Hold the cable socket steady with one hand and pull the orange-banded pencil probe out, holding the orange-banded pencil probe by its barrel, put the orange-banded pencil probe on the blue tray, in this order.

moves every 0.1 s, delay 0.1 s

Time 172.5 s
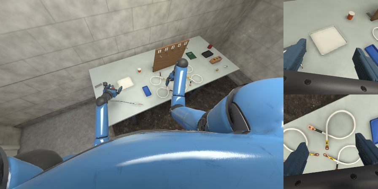C562 R563679369500600500402500479094e551646294 L440678363517551584598500480094e440654234

hold
R497501499501498501500 L502502499499502501500
R493504497502496501493 L506505498498505502492
R487508494503492502500 L512510496497511505500
R479512490505488504486 L518515494495516508494
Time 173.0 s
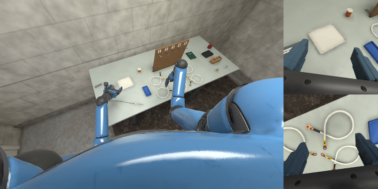C562 R560681367498600503404499472087e550647290 L443680362522554581596503472086e439654235

R472515487507484506500 L522519493493519509500
R468518486508481506494 L523520493492521510494
R467519485508480506500 L523521492492522510500
R466519485508480507493 L522520491492522510494
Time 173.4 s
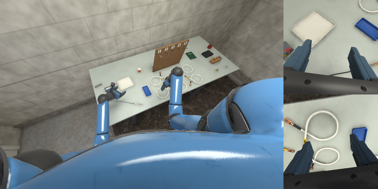C562 R546689361487598512415496447074e547652277 L453689359536567565581512443074e439654241

R466519485508480507500 L522520491492521510500
R466519484508481507494 L522520492492521510494
R467518484508481507500 L522520491492521511500
R467519484508480506494 L521520491493521511494
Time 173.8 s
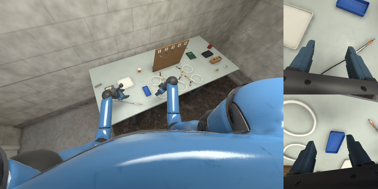C562 R531697355473595518436496423061e545654265 L463699355542580543556515418062e440653249

R467520484508480506500 L520520491493521510500
R467520484508481507493 L520520491492521510493
R467520484508481507500 L520520491492521510500
R468522484508482507496 L519519491492521510495
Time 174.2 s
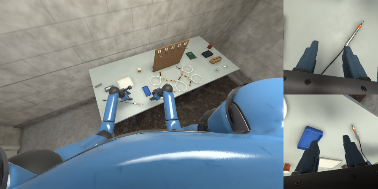C562 R516706348459589519462502408048e545654257 L472708351539590521524512404050e442651259

R471521485507483506500 L518519491492521510500
R474519486506484505500 L518518492493520510500
R480515489505488504500 L515514494494517508500
R487510493504492503500 L510509496496511505500
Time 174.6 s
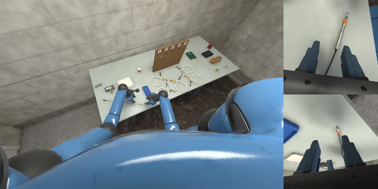C562 R504715342448584516484509402044e545654254 L480716347528596500493502400045e447646270

R493504496502496502500 L505505497498506503500
R497501498500499501497 L501502499499502501497
hold
R500500500500500500500
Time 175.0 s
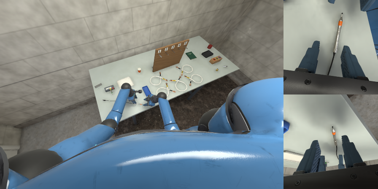C562 R502716341446583515487510401044e546654254 L481717347526597497488500401045e449645272

hold
hold
hold
hold
R495502500500500500496 L498506496500500500493
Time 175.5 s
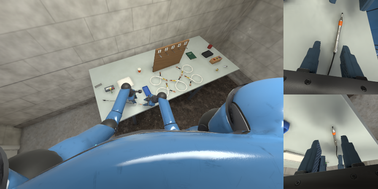C562 R502716341446583515488510401041e545654253 L481717346526597497488500401042e448645272

R489507500500500500483 L497513493500500500483
R481512500 L496519492
R476516501500500500494 L497521493
R478516501 L499518495
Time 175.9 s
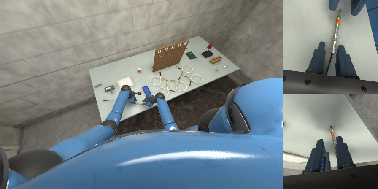C562 R496720341446583515488510401019e545654257 L480724344526597497488500401025e448646271

R484515501 L501511498500500500476
R491512501 L501505500
R497508500 L501501500
R499504499
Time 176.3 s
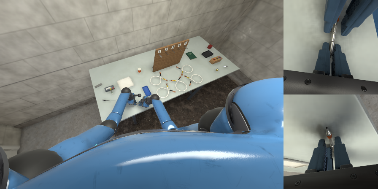C562 R490727341446583515488510401018e544654260 L480728343526597496488500401010e448646271

hold
hold
R500500500500500500482
hold
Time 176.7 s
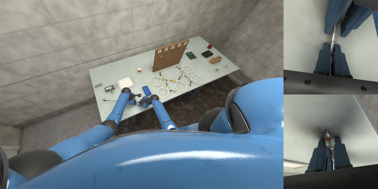C562 R490727341446583515488510401018e544654260 L480728343526597497488500401010e448646271

hold
hold
hold
hold
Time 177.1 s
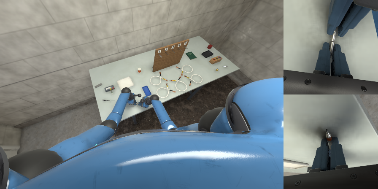C562 R490727341446583516487510401008e544654260 L480728343526597497488500401010e448646271

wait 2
R504500500
R508500499
R511500499
R513498498
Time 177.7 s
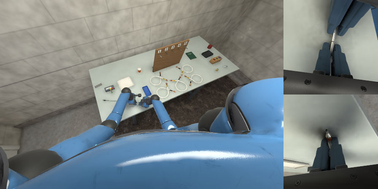C562 R491727341445582516488510401008e544654259 L480728343526596496488500401010e448646271

R515490498
R515483499 L499501500500500501520
R513483499
R509486499
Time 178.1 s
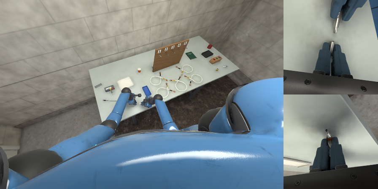C562 R498722340446583516487510401008e545654255 L480728343526597497488500401010e448646271

R504492500
R501497501
hold
L500499500
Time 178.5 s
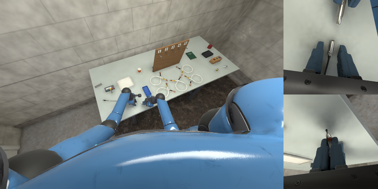C562 R500719340446583515488510401008e546654254 L480729343525597496488500401030e448646271

hold
hold
hold
R502498505500505500500 L497494500
R505494511499510501500 L493487501500500500507
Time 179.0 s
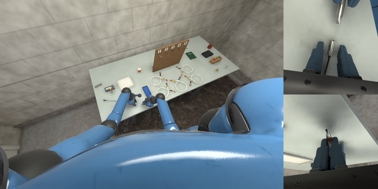C562 R500719341446583516486510401008e545654254 L480728343525597496488500401030e448646271

R510490520499518501500 L486478501
R514487528498525501500 L481471501500500500540
R515488531498528502500 L475470500500500500540
R516490532498530502500 L472473499500500500540
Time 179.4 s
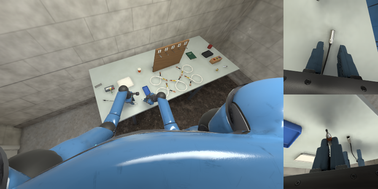C562 R505715350452582530457507410008e545654255 L473717344525597497488500401039e445648267

R517496532498530502500 L477481499500500500540
R517501532498530501500 L485489500500500500533
R517506530497530501500 L493495500
R516508528498527502500
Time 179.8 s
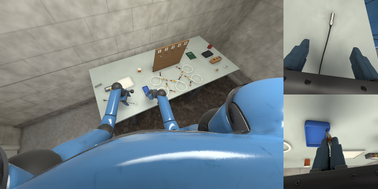C562 R512714365467583546421503439008e545654261 L464710343526597497488501401094e443648265

R513506521499521501500 L500500500
R508504513499514500500
R503502506
R501500501500502500500
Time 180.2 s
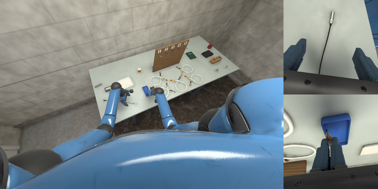C562 R517716372479583552408500462008e543654264 L464710343525597497488500401094e442648265

hold
hold
R496502502
R490505507500499500500
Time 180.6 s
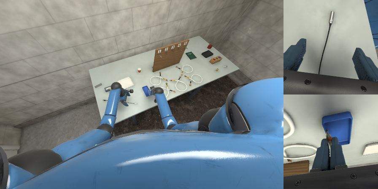C562 R517717373480583552407500464008e543654266 L464710343525597497488500401094e442648265

R484508513
R480511516500499500500
R485515513
R493517508
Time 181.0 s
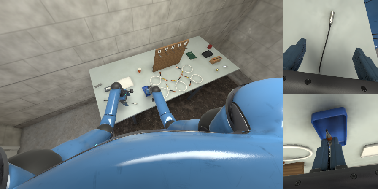C562 R510721379479583552407500462008e541652274 L464710343525597497488500401094e442648265

R498513503
R500508500
R500504499
hold
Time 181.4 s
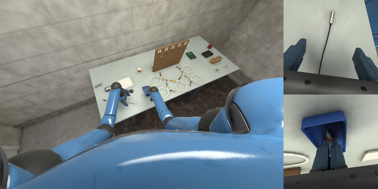C562 R509726380479583552407500462008e540652277 L464710343525597497488500401094e442648265

hold
hold
R500500500500500500510
hold
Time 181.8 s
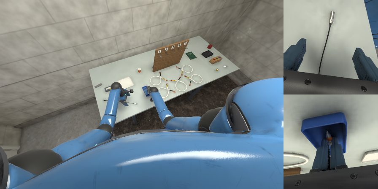C562 R509726380479583552407500462008e540652277 L464710343525597497488500401094e442648265

hold
hold
hold
hold
R501495499
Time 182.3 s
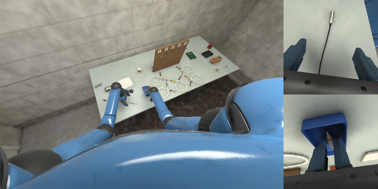C562 R509727380479583552407500462018e540652277 L464710343525597497488500401094e442648265

R502487497
R504478491500500500523
R507469483
R510464476500500501540
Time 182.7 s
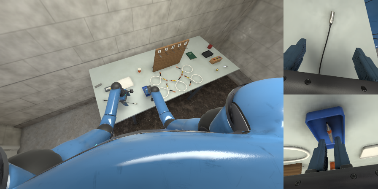C562 R511717376479583552407500462018e542653269 L464710343525597497488500401094e442648265

R512463471500500501540
R511469473500499500540
R508479480500499500540
R504488489500500500540
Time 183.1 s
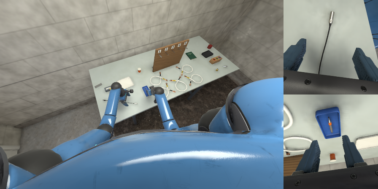C562 R515704365478583552408500462061e545654257 L464710343525597497488500401094e442648266

R501496497500500500534
R500500500
hold
hold
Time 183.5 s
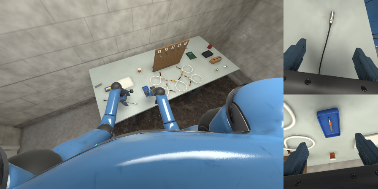C562 R516703364478583552408500462094e545654255 L464710343525597497488500401094e442648265

hold
hold
hold
hold
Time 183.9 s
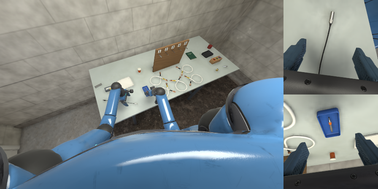C562 R516703364478583552408500462094e545654256 L464710343525597497488500401094e442648265

hold
hold
hold
hold
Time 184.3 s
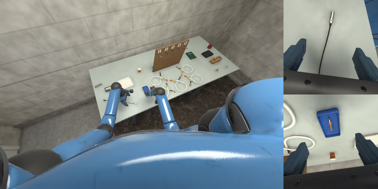C562 R516703364478583552408500462094e545654255 L464710343525597497488500401094e442648265

hold
hold
hold
hold
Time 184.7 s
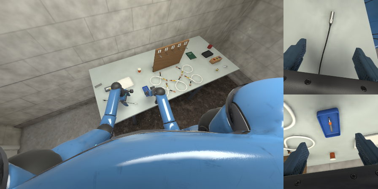C562 R516703364478583552408500462094e545654256 L464710343525597497488500401094e442648265

done
